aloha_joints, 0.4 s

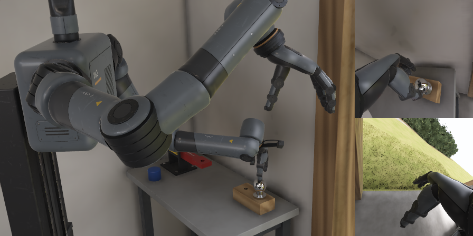R joints 63 62 -30 101 -117 92 -139, 584 -162 1413, 0 0 -100, 100 0 0, 96, tips 17 -13 122, 29 106 123, 6 107 125, -18 107 121. L joints 14 13 -14 78 -21 -91 95, 551 344 1001, 0 0 -100, -19 -98 0, 57, tips 16 -10 123, 27 -83 125, 6 -84 125, -13 -40 67. Torso joints 927. Base. Camera 428 -1072 1713, -10 94 -33, 99 9 -7
[0.236, 0.227, -0.252, 1.360, -0.367, -1.582, 1.653, 0.59, 0.016, -0.010, 0.123, 0.027, -0.083, 0.125, 0.006, -0.084, 0.125, -0.013, -0.040, 0.067, 1.098, 1.090, -0.528, 1.758, -2.043, 1.606, -2.430, 1.00, 0.017, -0.013, 0.122, 0.029, 0.106, 0.123, 0.006, 0.107, 0.125, -0.018, 0.107, 0.121, 0.927, 0.000, 0.000, 0.000]

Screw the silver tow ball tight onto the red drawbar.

[0.232, 0.215, -0.269, 1.270, -0.377, -1.503, 1.703, 0.59, 0.017, -0.011, 0.124, 0.026, -0.083, 0.125, 0.006, -0.084, 0.125, -0.013, -0.040, 0.066, 1.098, 1.090, -0.529, 1.758, -2.043, 1.606, -2.430, 1.00, 0.017, -0.013, 0.122, 0.029, 0.106, 0.124, 0.006, 0.107, 0.125, -0.018, 0.107, 0.121, 0.927, 0.000, 0.000, 0.000]
